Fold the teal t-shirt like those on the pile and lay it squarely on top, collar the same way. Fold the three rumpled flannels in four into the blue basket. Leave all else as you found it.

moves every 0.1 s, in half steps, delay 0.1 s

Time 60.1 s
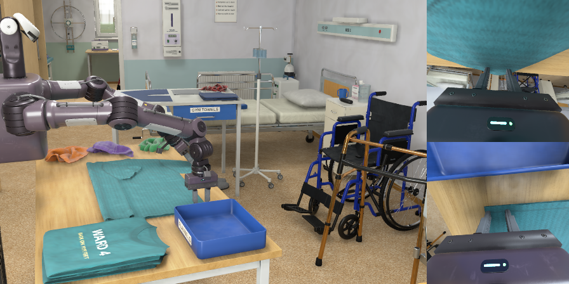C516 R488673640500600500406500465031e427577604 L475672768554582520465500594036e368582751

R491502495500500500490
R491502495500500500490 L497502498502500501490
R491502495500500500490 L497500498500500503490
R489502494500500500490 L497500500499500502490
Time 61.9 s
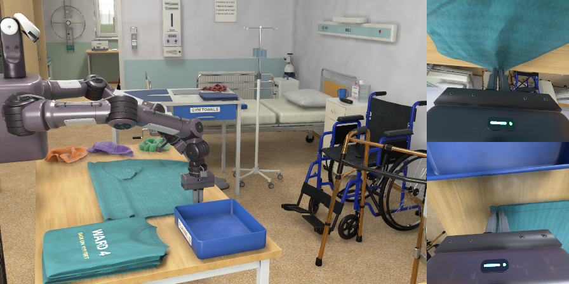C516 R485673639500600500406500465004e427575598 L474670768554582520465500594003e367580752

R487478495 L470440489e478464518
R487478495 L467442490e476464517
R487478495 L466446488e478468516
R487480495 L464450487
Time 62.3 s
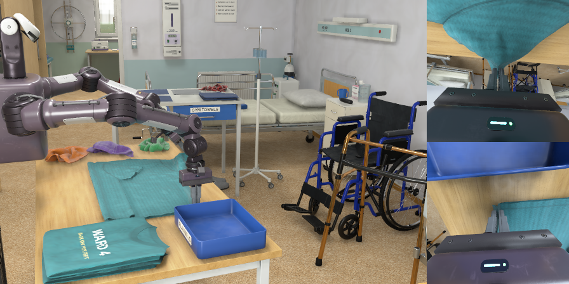C516 R483668639501600500406501465004e427572594 L468657766554582520465500594003e360572758

R487482495 L461452485
R485482493 L460454484
R483484492501500496500 L457454484
R483484492503500492500 L452458483
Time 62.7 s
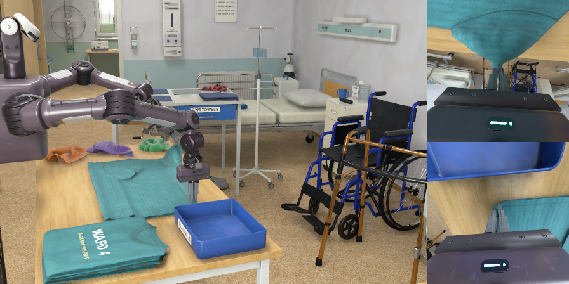C516 R480665638500600500406500465004e426569591 L460647763554582520465500594003e352565763

R483484492505500491500 L451460482e467480513
R481486492505500487500 L450464479500500503500e470480509
R481486492505500484500 L448468479e470486509
R481488492505500487500 L445472480499500502500e470490509
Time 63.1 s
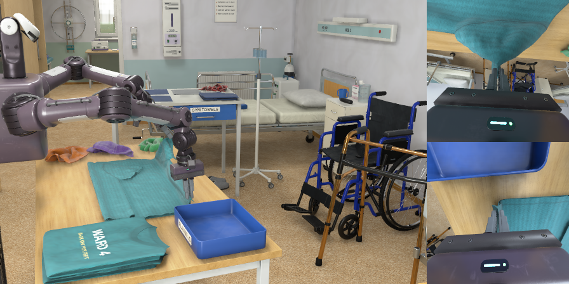C516 R477661636508600503407509465004e425567581 L449638759553582520465500594003e343561767

R481488492505500487500 L445476480499500502500
R481488492507500485500 L443480478498500503500
R481490492507500485500 L442484477
R479492491505500487500 L442486477500500503500
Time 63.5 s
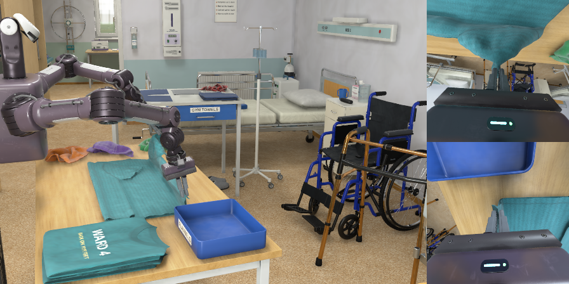C516 R473659635519598507408521466004e422566570 L437633754552583519465500594003e334560770

R479494491504500485500 L440492479500500503500
R481496492505500484500 L440498479
R481498492507500485500 L439504477499500502500e471504505
R479498491505500487500 L440506476
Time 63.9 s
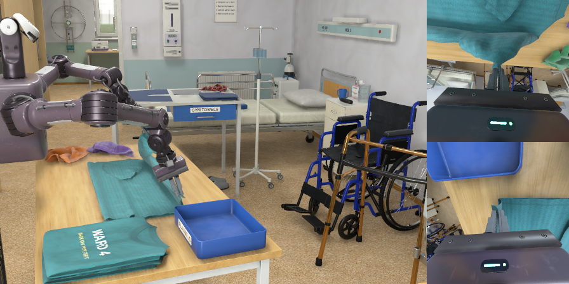C516 R469658633530595511411532467004e419566562 L425631750551584519465500594003e325561772

R479500491505500484500 L442506477499500502500
R479500491505500484500 L440510479499500504500
R481502492507500485500 L443516478
R481504492507500485500 L445522480
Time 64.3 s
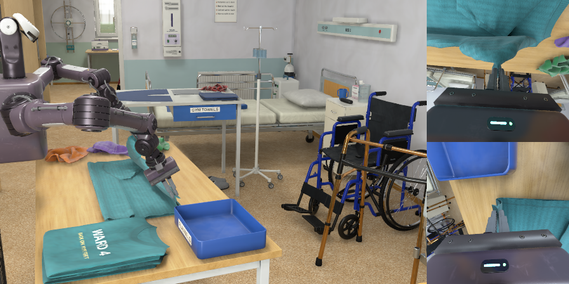C516 R464658632541590515416544469004e415568555 L412633745550585518465500594003e317563773

R481506492507500485500e488506480 L445530480499500502500
R482506494505500484500e488504483 L446532481
R484506495505500484500e489516481 L451536482499500504500
R484508495507498485500e489518479 L452538483
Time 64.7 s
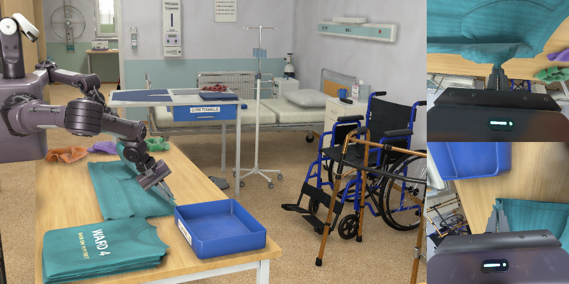C516 R461659630551584519421554471004e412569549 L400639740549585518466500594003e310568774

R485512493507498485500e484522475 L455542483
R485512493507500485500e483524476 L458546482499500502500
R485512496508500483500e481528475 L463548486
R487514497506500482500e484528478 L466550488499500502500
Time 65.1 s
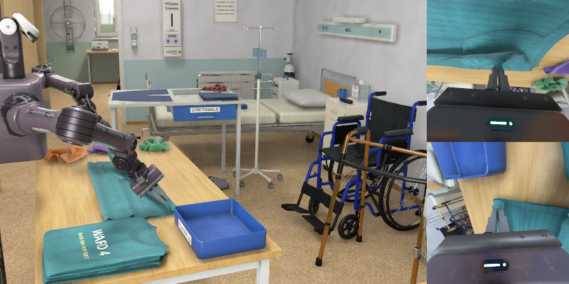C516 R457662629560577523428564473004e408574544 L390649737547586518465500594003e305573774

R490514497505500484500e482530481 L469552488
R491514495507500485500 L473552489500500503500e491520498
R494512495505500487500e490518490 L479544494e493520499
R495506496503500490500e492518497 L485534496499500502500
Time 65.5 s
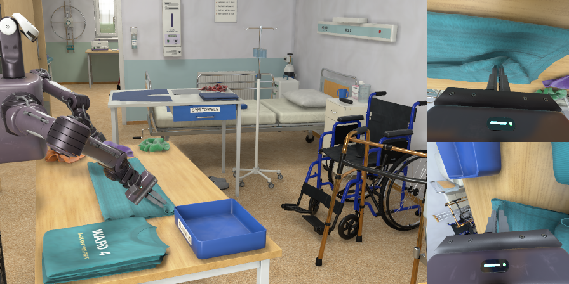C516 R455665629569568526436573476004e403580540 L384660734546587517465500594003e301578774

R497504498502500494500 L492518497
hold
hold
hold
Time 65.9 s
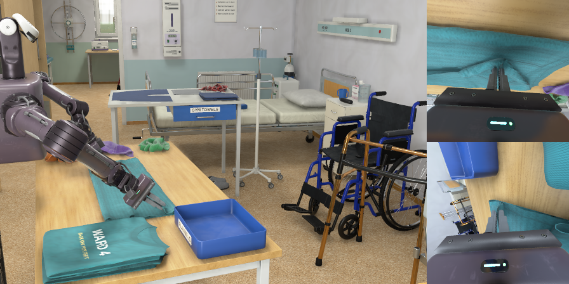C516 R455666628572564527440577478004e402582538 L382665734545587517465500594003e300580774

hold
hold
R499498502
R500496503
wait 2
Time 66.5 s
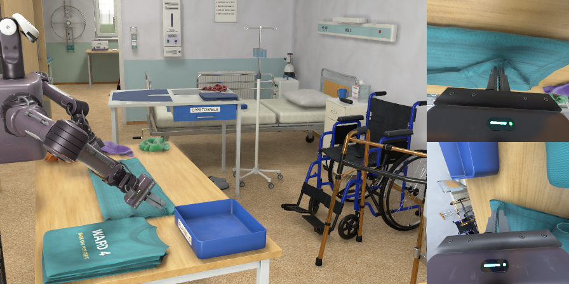C516 R455666629572564527440577478004e403582539 L382665734545588517465500594003e300580774

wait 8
R500496500499500502500 L506488502
R503494502499500504500e502502501 L515478507
R508490503498500506500e502504501 L527466511501500498500
R509490502497500508500e505502504 L534458512
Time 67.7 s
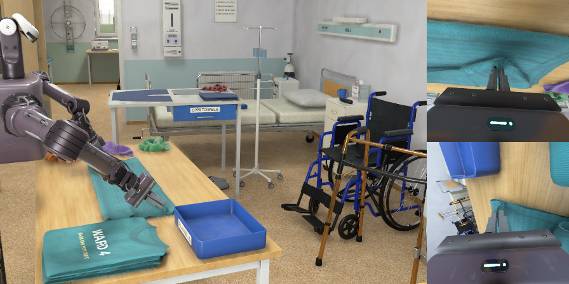C516 R455666629571565526439576477004e403582539 L384663735545587517465500594003e301579774

R510488503497500508500 L537454514
R512488504497500508500 L537456514
R512488504497500508500 L539458515501500498500
R512488504498500509500 L542458515
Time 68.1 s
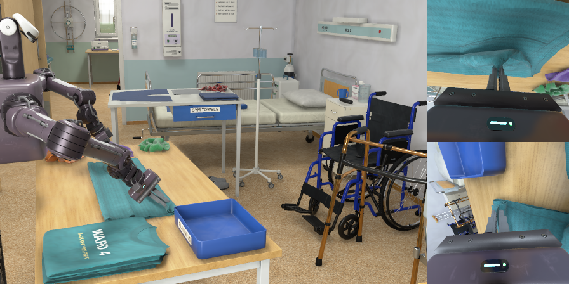C516 R458663630567570525434571475004e404582540 L392653738546587517465500594003e307576775

R512490504497500510500 L543458516
R513492505495500509500 L543460516500500497500
R513492505495500509500 L543462516
R512492504495500509500 L543464516502500497500e532478497
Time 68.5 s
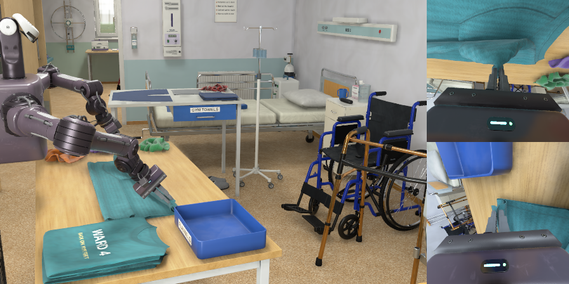C516 R461662631562575523429566474004e407580543 L402645741547587517465500594003e312572775

R512492504495500509500 L543464516e534474496
R515492504498500509500 L546464516
R516492505497500510500 L548468517500500497500
R515494507496500512500 L548470517501500496500
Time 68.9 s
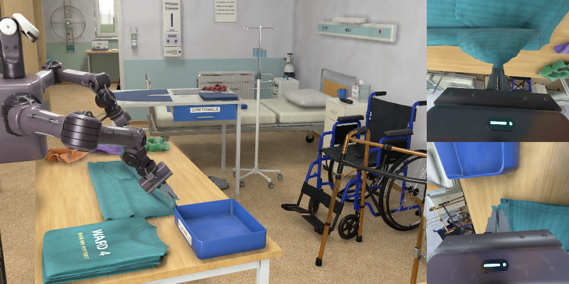C516 R465660632556580521425560472004e411578547 L412637745548586518465500594003e319568774

R518498506496500512500 L551480519
R519498508496500512500 L551492519502500494500
R517500508497500508500 L542504515503500492500
R510502503 L525514510505500491500
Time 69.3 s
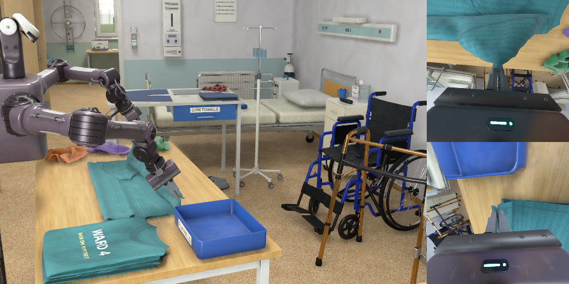C516 R469660634548586518420552470004e414577552 L424633749550584519465500594003e325566773

R497502498501500496500 L492522497503500490500
R487502495505500491500 L461526488502500491500
R481502492504500488500 L448526482502500494500
R481504492504500488500 L449528481502500494500e471512505
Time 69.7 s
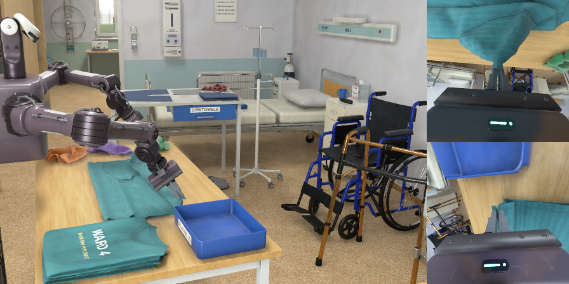C516 R470661634550584519421554471004e414577552 L424638749556581521465500594003e322569774

R485506493504500488500 L455532480
R487506495504500488500 L457536484501500496500
R484506495505500491500 L457540484501500496500
R482506494505500491500 L457540484502500497500
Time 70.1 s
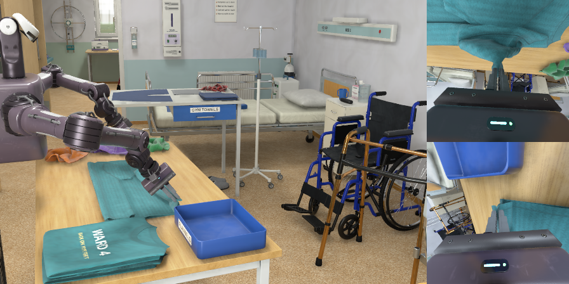C516 R466662633558579521426561472004e411579548 L414645746558578522465500594003e314573775

R485506493504500488500 L457540484502500497500
R485508493504500488500 L457540484501500496500
R485508496504500488500 L457538484501500496500
R487506495504500488500 L457536484
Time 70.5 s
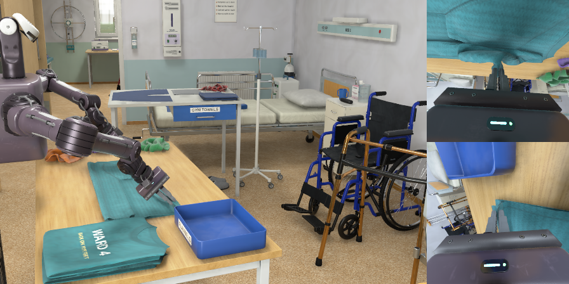C516 R463664632563574524431568474004e407581544 L405654742561576523465500594003e307578775

R484506495504500488500 L455536483500500497500
R485508493504500488500 L455534483
R487506495505500491500 L463526486501500498500
R492504497503500492500 L472516491
